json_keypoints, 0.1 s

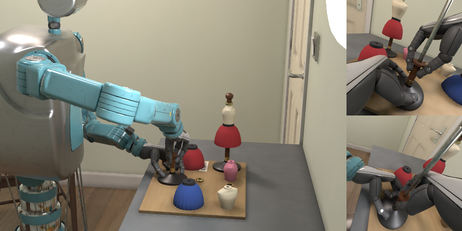R 448 -63 861, -20 17 -96, 66 75 0, 8, tips 15 35 124, 24 57 125, 6 58 126. L 447 -57 810, 37 -79 -49, -91 -42 -1, 32, tips 18 -15 124, 16 -80 125, 6 -44 73. Base. Camera 453 -1709 1504, 0 96 -29, 100 0 1
{"right": {"points": [473.0, -83.7, 976.2, 439.3, -73.3, 860.6, 457.6, -52.3, 860.6], "thumb": [15.0, 34.6, 124.0], "index": [23.7, 56.9, 125.0], "middle": [6.1, 58.1, 125.5]}, "left": {"points": [401.9, 37.6, 868.9, 422.8, -68.0, 809.8, 470.2, -46.1, 810.4], "thumb": [18.2, -14.7, 124.4], "index": [16.2, -80.4, 125.4], "middle": [6.1, -43.6, 72.7]}, "base": [0.0, 0.0, 0.000]}

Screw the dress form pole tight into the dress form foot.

{"right": {"points": [465.5, -90.0, 975.1, 439.0, -68.1, 859.7, 455.9, -57.3, 859.6], "thumb": [17.1, 50.8, 118.5], "index": [22.4, 50.7, 122.9], "middle": [5.6, 50.6, 121.9]}, "left": {"points": [401.5, 37.8, 864.8, 421.1, -67.7, 804.8, 470.0, -45.1, 805.2], "thumb": [15.2, -13.7, 124.4], "index": [15.1, -79.9, 125.4], "middle": [6.2, -43.7, 72.2]}, "base": [-0.1, 0.2, 0.000]}
